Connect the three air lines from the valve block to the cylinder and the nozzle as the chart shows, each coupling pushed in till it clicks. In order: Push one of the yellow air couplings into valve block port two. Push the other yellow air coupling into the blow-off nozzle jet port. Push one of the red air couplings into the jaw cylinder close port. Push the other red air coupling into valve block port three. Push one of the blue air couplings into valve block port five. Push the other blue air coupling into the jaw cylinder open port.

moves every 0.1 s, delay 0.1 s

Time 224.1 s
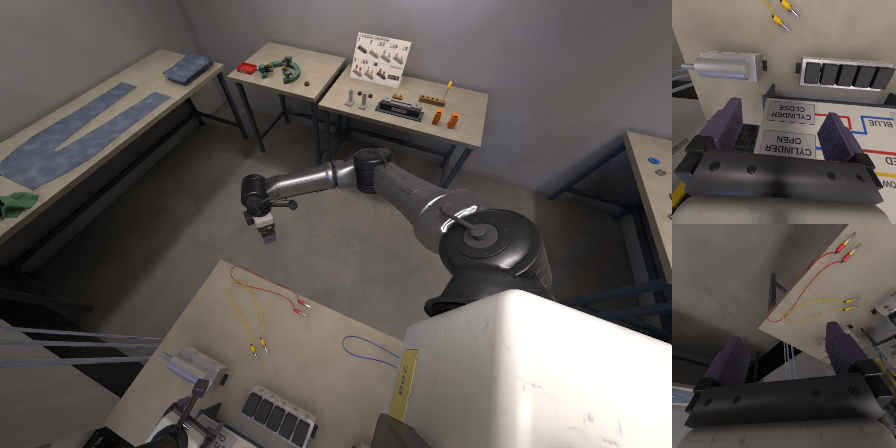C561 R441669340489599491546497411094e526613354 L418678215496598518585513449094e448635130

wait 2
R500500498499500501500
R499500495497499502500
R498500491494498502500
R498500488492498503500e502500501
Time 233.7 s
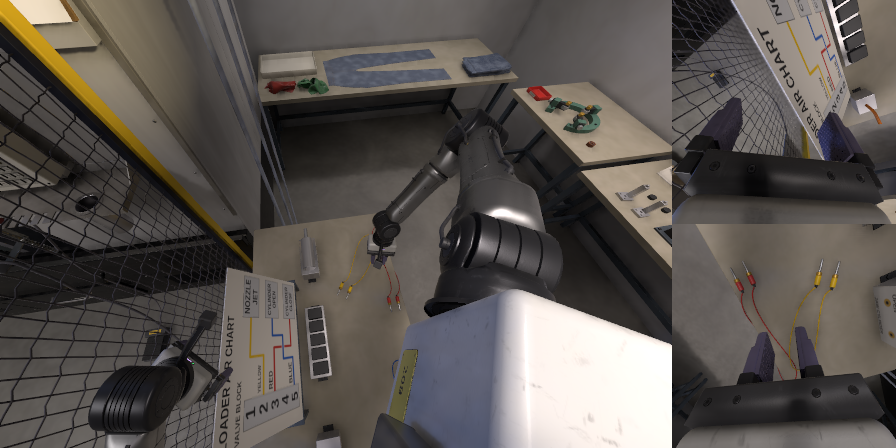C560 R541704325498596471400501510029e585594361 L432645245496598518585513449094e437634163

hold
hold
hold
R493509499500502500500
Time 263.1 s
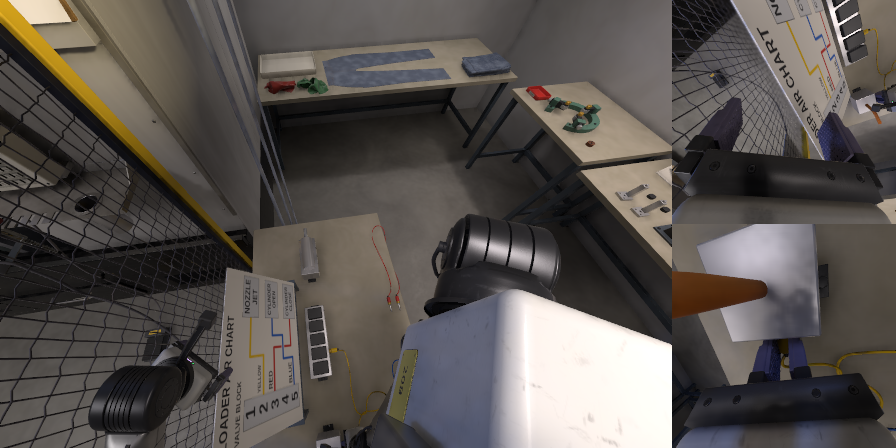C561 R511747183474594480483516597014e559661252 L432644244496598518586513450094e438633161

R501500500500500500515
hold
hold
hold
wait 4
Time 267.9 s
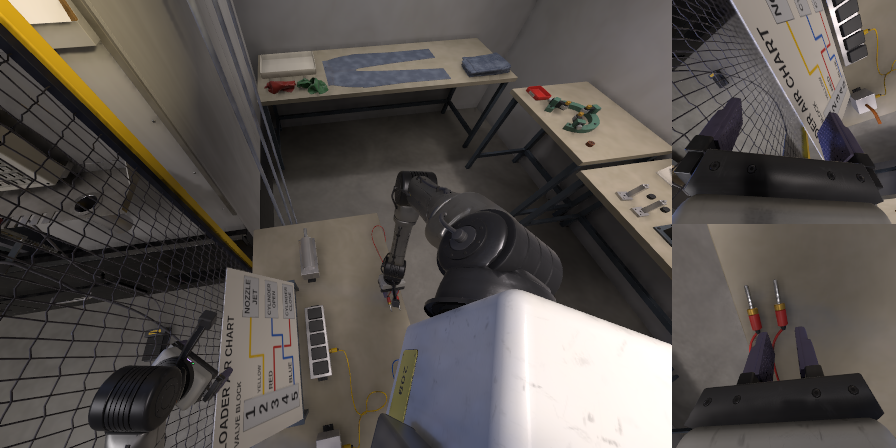C561 R558746304505595471401500484029e556627350 L432644244496598518586513450094e438633161

R503512488
R504517487500501500500
R502518491
R500515497
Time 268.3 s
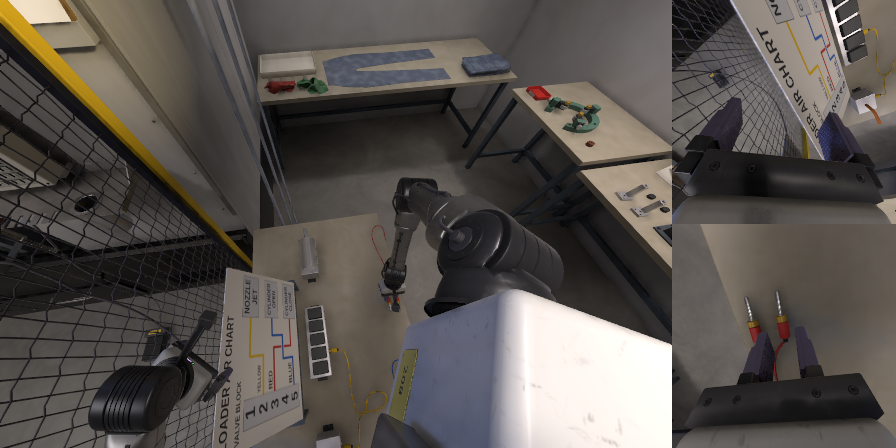C561 R559752300504596471401500486029e557633345 L432644244496598518586513450094e438633161

R500511501
hold
R500502501
hold
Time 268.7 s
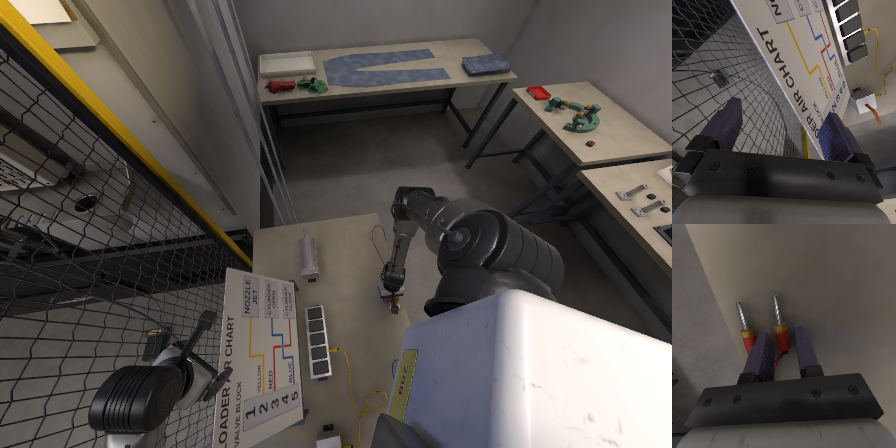C561 R559756300504596471401500486029e557635343 L432644244496598518586513450094e438633161

R500500500500500500471
hold
hold
hold
hold
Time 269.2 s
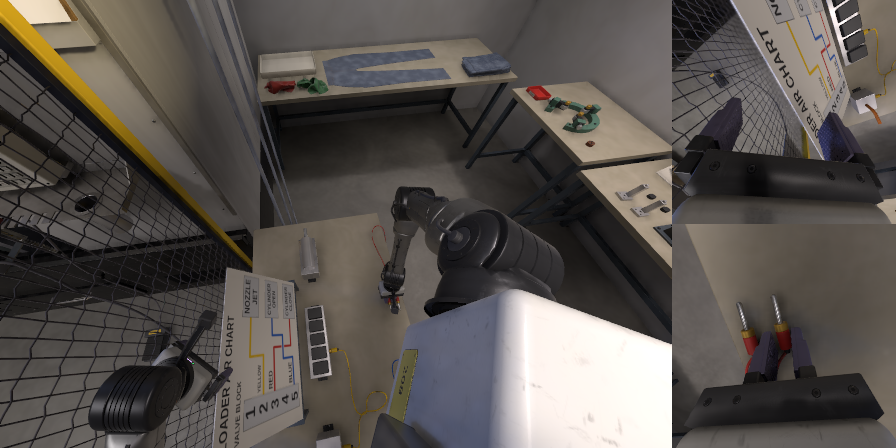C561 R559756300504596471401500486015e557635343 L432644244496598518586513450094e438633161

hold
hold
hold
R497493502500504500500
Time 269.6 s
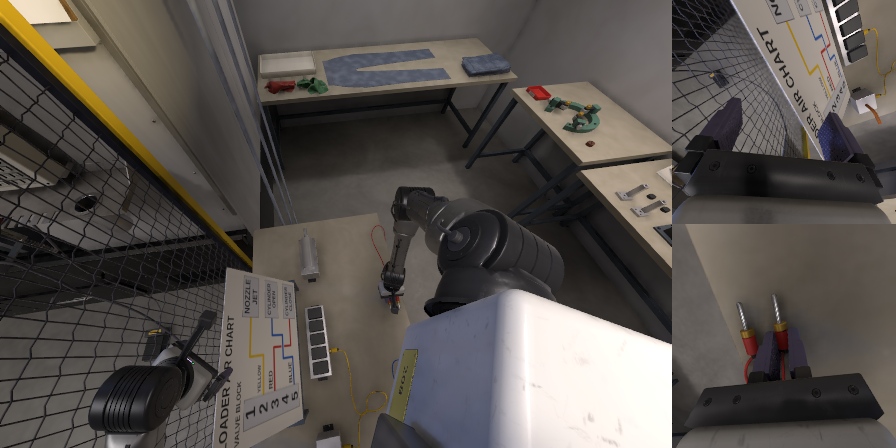C561 R559756300504596471401500486014e557635343 L432644244496598518586513450094e438633161

R495484505500508501500
R492476509500513501500
R490473511500516502500
R485475514501517502500
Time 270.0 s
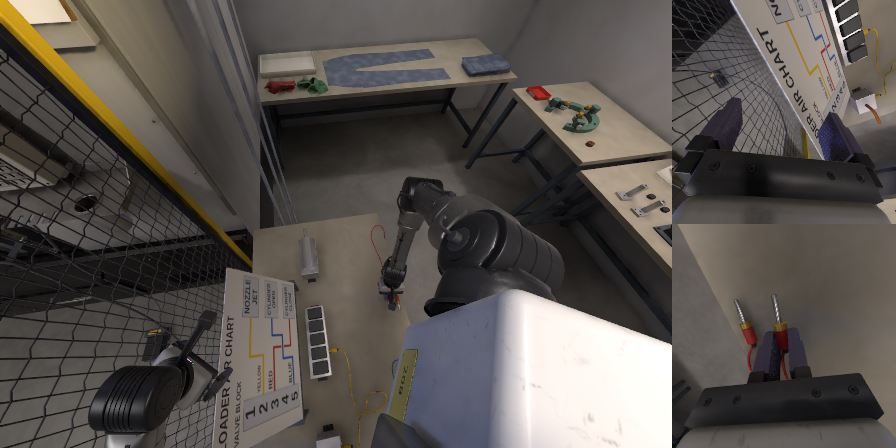C561 R555747303498596471400499503014e564628349 L432644244496598518586513450094e438633161

R483480517501518502500
R479487521501518502500
R477493525501518502500
R474498527501518502500
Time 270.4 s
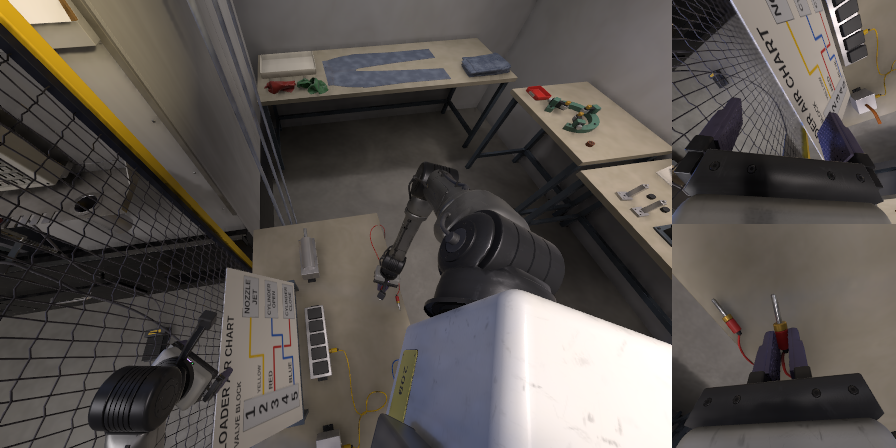C561 R547741312488596475404496529014e569622352 L432644244496598518586513450094e438633161

R473501528501518502500
R473502529502518502500
R473501529502518502500
R473501529502518502500
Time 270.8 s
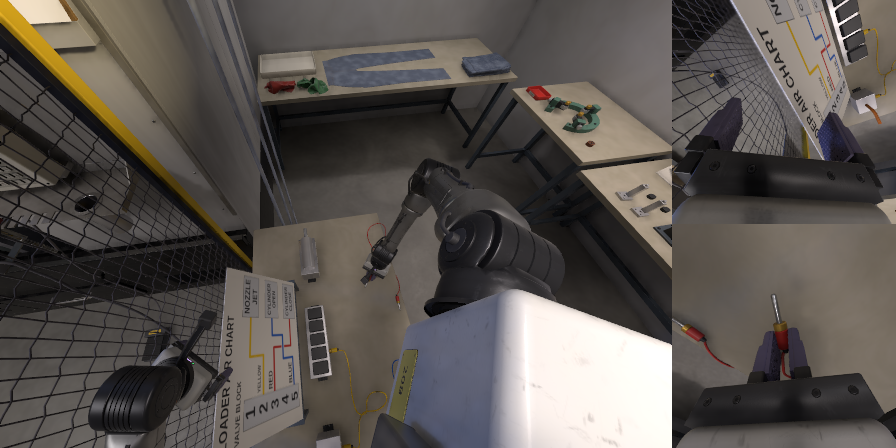C561 R535741324480596481416493553014e568621353 L432644244496598518586513450094e438633161

R473502530502518502500
R473502529501518501500
R473501529501518501500
R473501529502518502500
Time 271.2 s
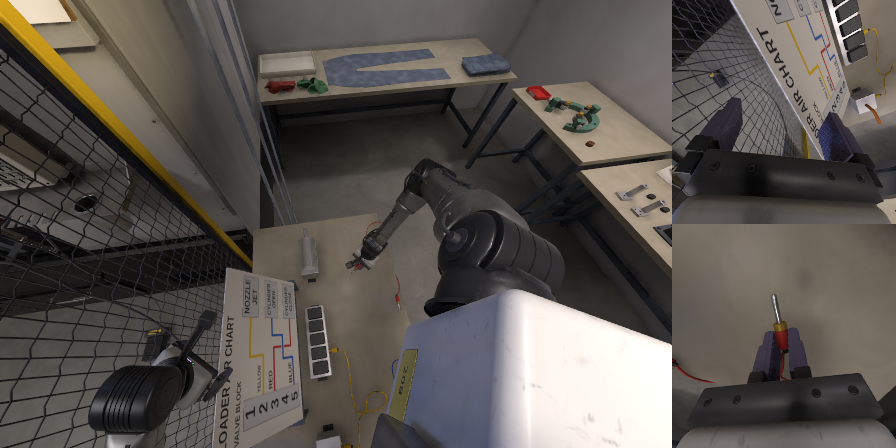C561 R523742336474596489433490574014e565622353 L432644244496598518586513450094e438633161

R475502529502518502500
R475502530502518502500
R472501530502518502500
R473501529502518501500
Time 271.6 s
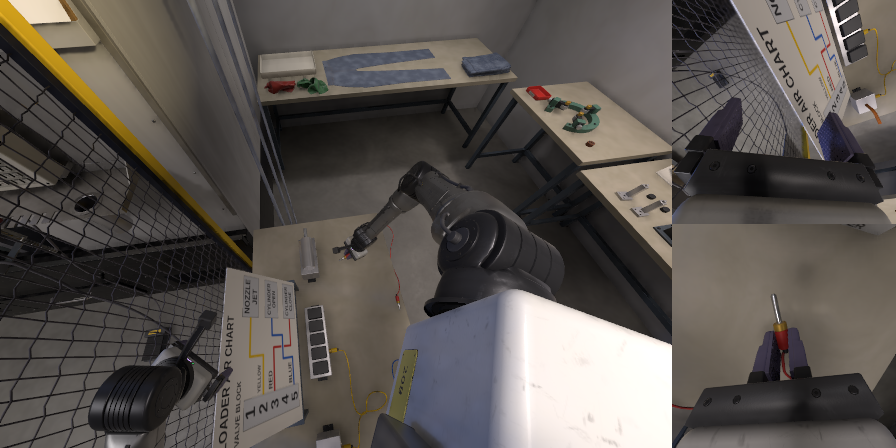C561 R512743349469595499455486588014e561625352 L432644244496598518586513450094e438633161

R474501527502518501500
R477502522501516501500
R479503515501513501500
R478505509501508501500
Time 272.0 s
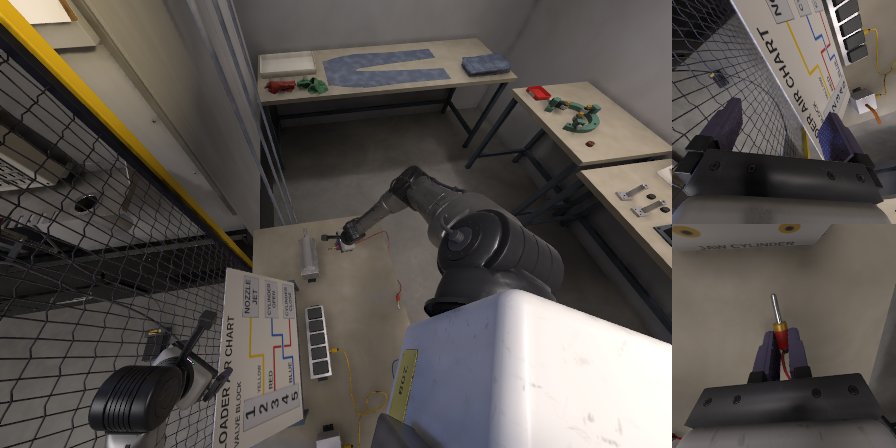C561 R502744358469595508477484596014e555628350 L432644244496598518586513450094e438633161

R478505505501505501500
R479505502501503500500
R484505499501503500500
R490503499
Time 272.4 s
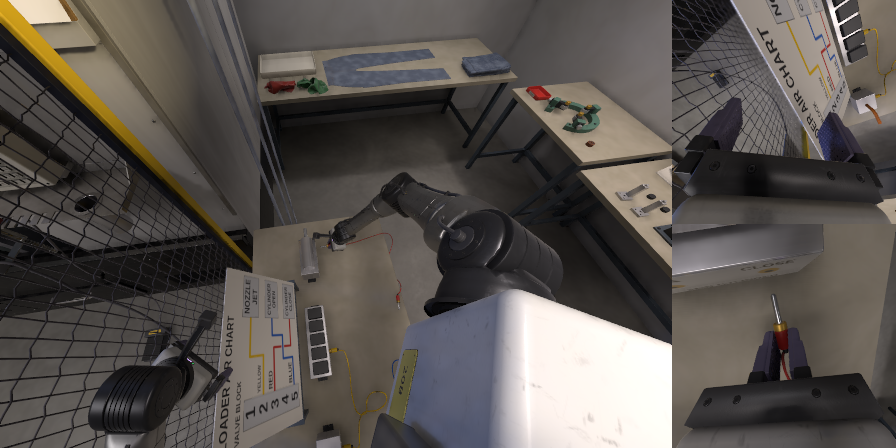C561 R493746359469594511483483597014e548632347 L432644244496598518586513450094e438633161

R497502499
hold
hold
hold
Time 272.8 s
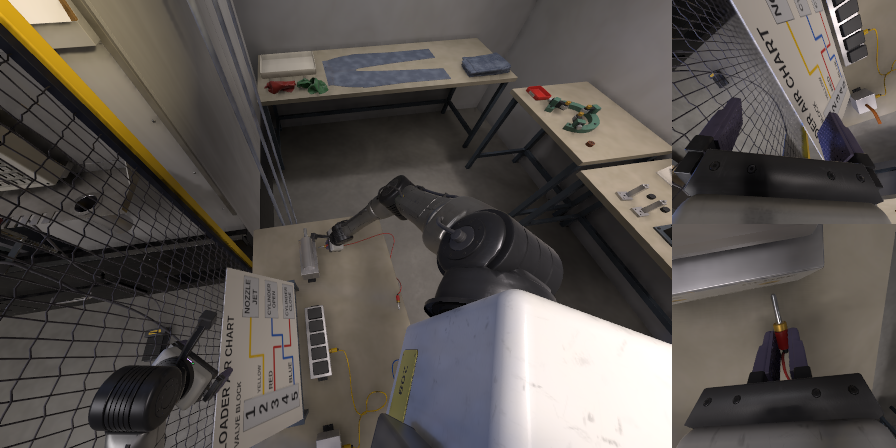C561 R492746359469594512484483597014e548632346 L432644244496598518586513450094e438633161

R500500500
hold
hold
hold
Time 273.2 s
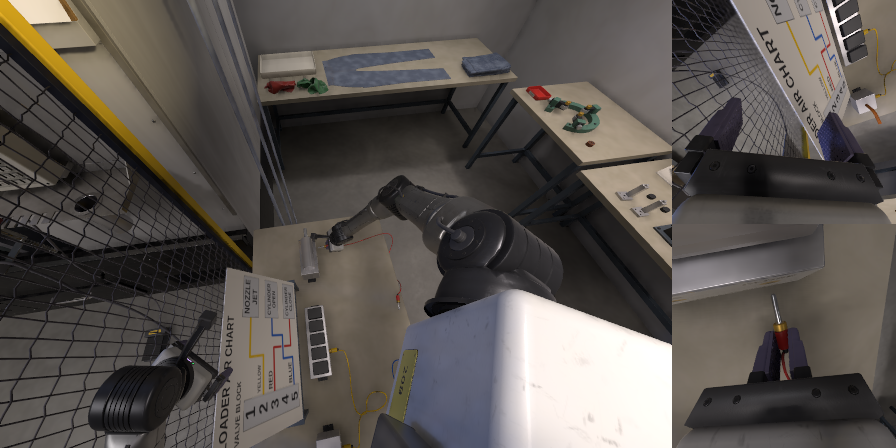C561 R493746359469594512484483597014e548632346 L432644244496598518586513450094e438633161

hold
R497500499499500500500
R495500499
R494500499
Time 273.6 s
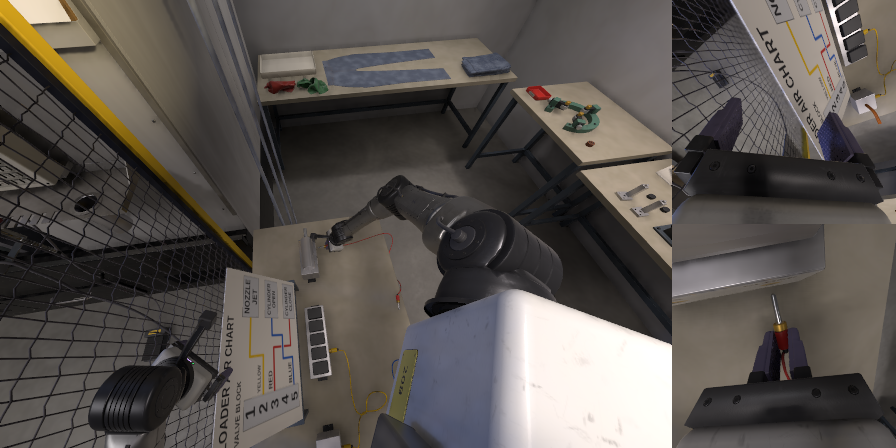C561 R492746359469594511484483597014e546632346 L432644244496598518586513450094e438633161

R494500499
R494500499
R494500499
R495500499
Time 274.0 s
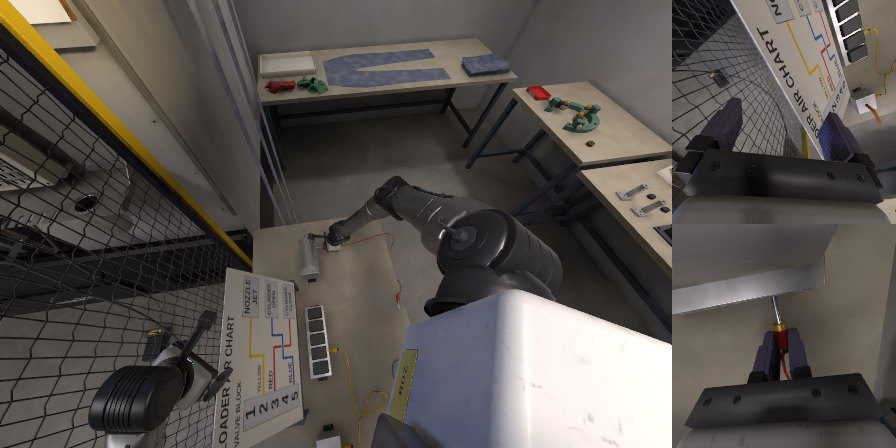C561 R489746358469594511484484597014e545633345 L432644244496598518586513450094e438633161

R495500499
R493499499
R492499499
R489499498e489498500
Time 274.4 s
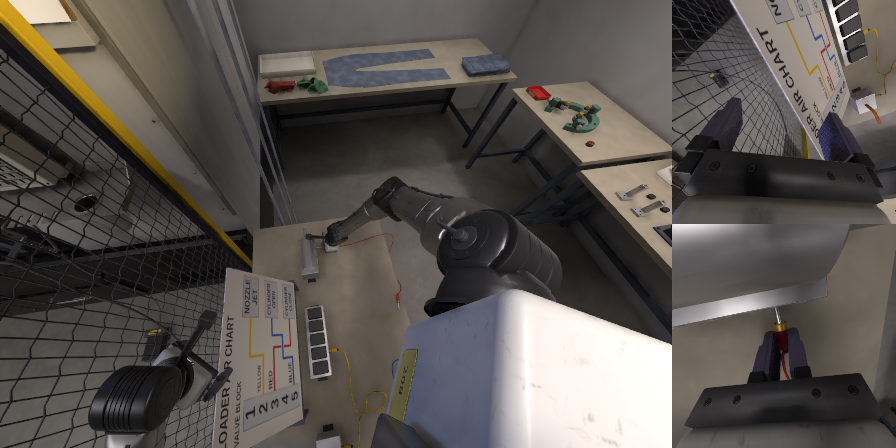C561 R487746358469595511483484597014e543633345 L432644244496598518586513450094e438633161

R487499498e488499499
R484499497e490501498
R485499498e492502497
R483498497
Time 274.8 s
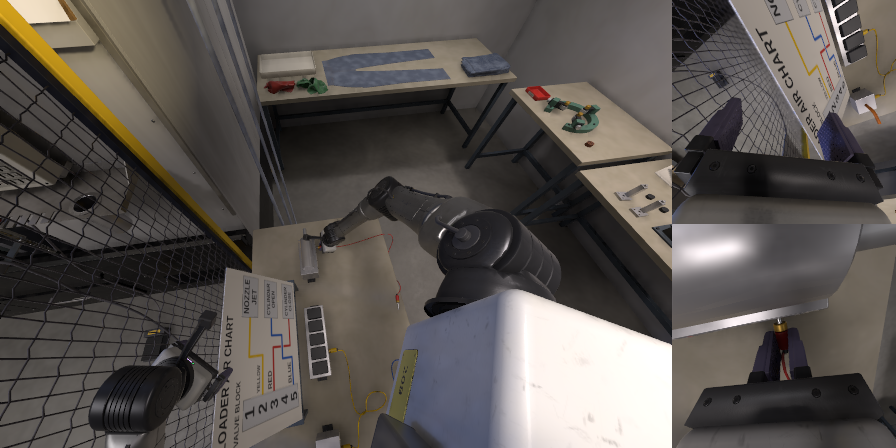C561 R485746357470595511483484597014e539632345 L432644244496598518586513450094e438633161

R480498496
R477497496
R475497495
R478497496
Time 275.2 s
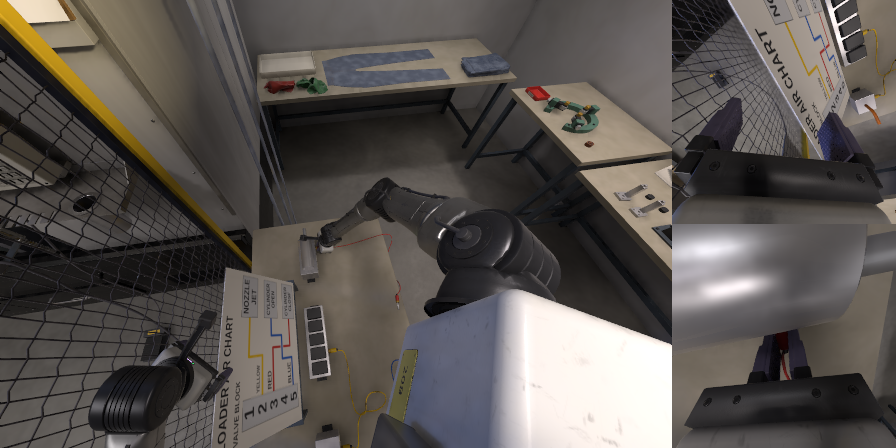C561 R482746357472595511483483597014e537633344 L432644244496598518586513450094e437633161

R476496495
R476496495
hold
hold
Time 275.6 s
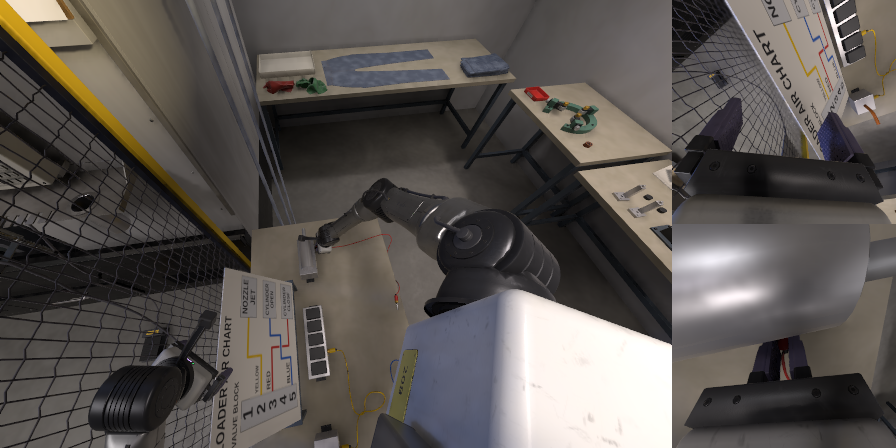C561 R482746357473596512483483597014e536633344 L432644244496598518586513450094e437633161

R485497497
R493499499
R499500501
R502500502
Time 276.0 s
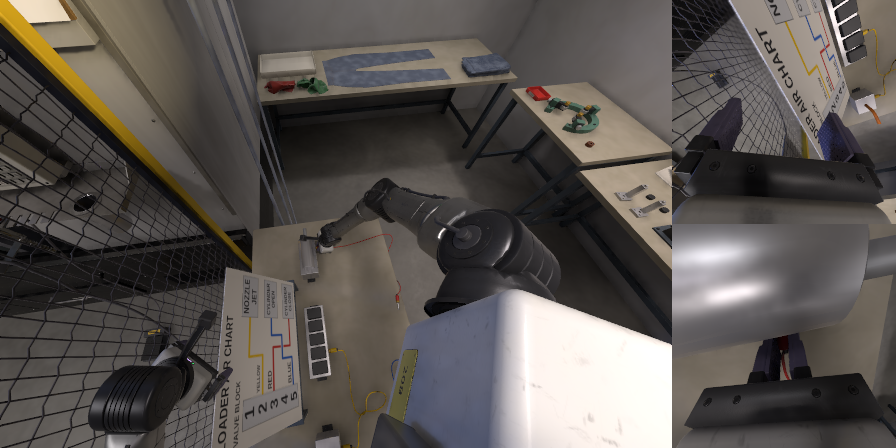C561 R483747357470595511483484597014e538633344 L432644244496598518586513450094e438633161

R503500502
hold
hold
R501500501 B500500500
hold
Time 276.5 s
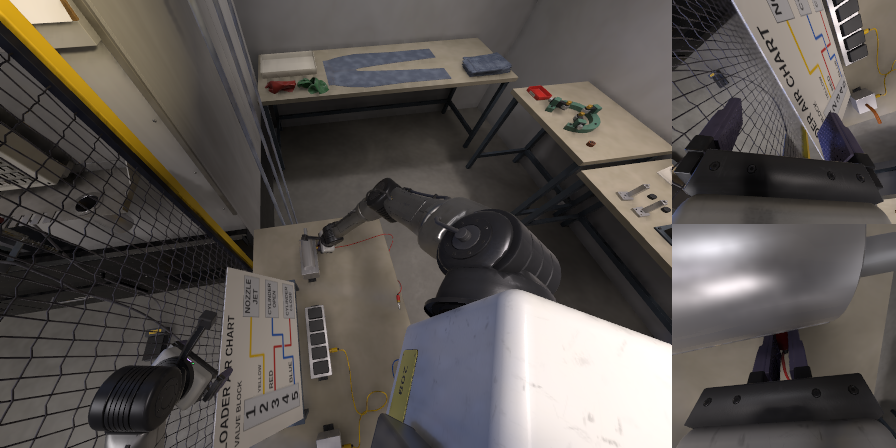C560 R484748358469594511484484597014e540635345 L432645245496598518585513449094e437634163

hold
hold
R501500501500500500515
hold
hold
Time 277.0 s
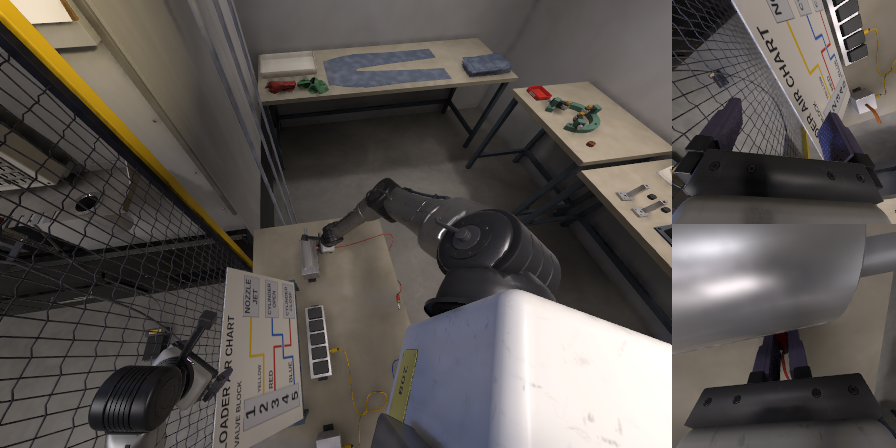C560 R485748358469594511484484597016e540635345 L432645245496598518585513449094e437634163

hold
R499500499
hold
hold
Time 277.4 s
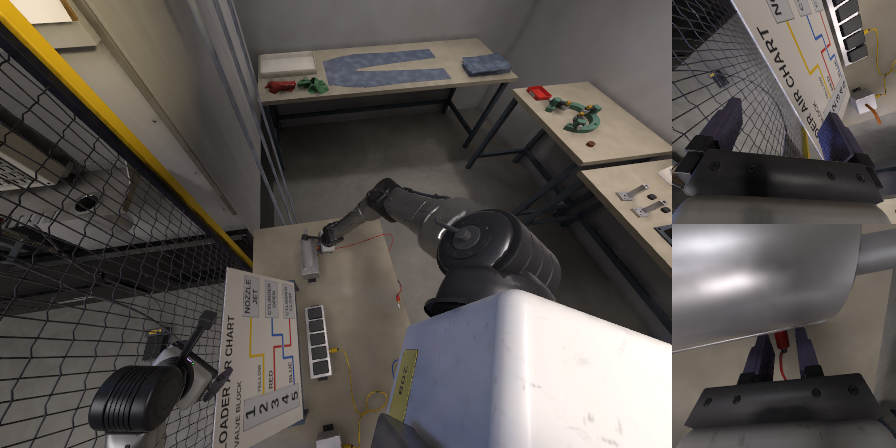C560 R485748358469594511484484597029e540635345 L432645245496598518585513449094e437634163

hold
R507490501500499500500
R516479502500498499500
R526474500500494499500
R528477491499489499500
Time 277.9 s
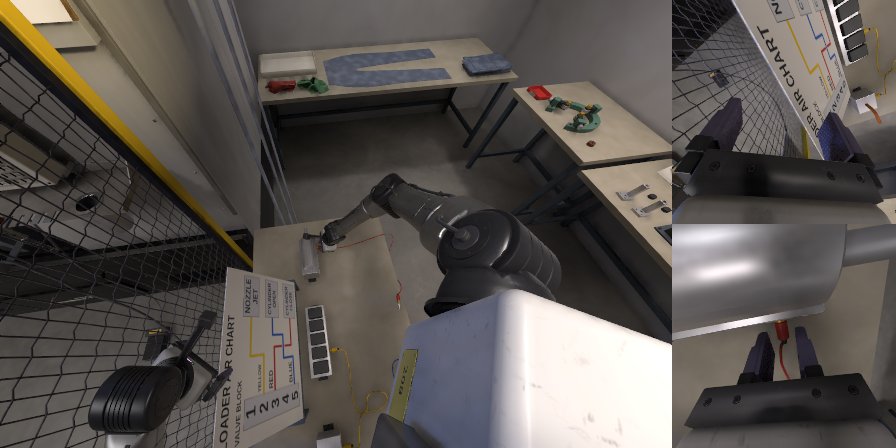C560 R489743359469595510482484597029e549629350 L432645245496598518585513449094e437634163

R531486482498485499500
R533494478498483499500
R534498476498481499500
R535499475498481498500
